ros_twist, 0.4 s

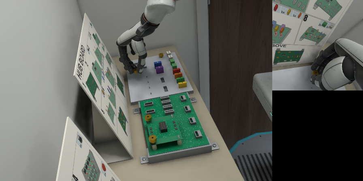R 633 -77 48, 0 1 -100, 84 -55 0, 10, tips 21 51 176, 34 82 178, 9 82 178, -14 60 80, -31 59 72. Camera 528 809 561, 11 -82 -57, -99 -2 -17

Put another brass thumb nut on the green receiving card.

twist: {linear: {x: -0.011, y: 0.034, z: 0.016}, angular: {x: -0.02, y: -0.01, z: 0.06}}
gripper: {position: 0.000}
thumb: {thumb_x: 0.000, thumb_y: -0.002, thumb_z: 0.002}
index: {index_x: 0.000, index_y: 0.000, index_z: 0.000}
middle: {middle_x: 0.000, middle_y: 0.000, middle_z: 0.000}
ring: {ring_x: 0.000, ring_y: 0.000, ring_z: 0.000}
little: {little_x: 0.000, little_y: 0.000, little_z: 0.000}
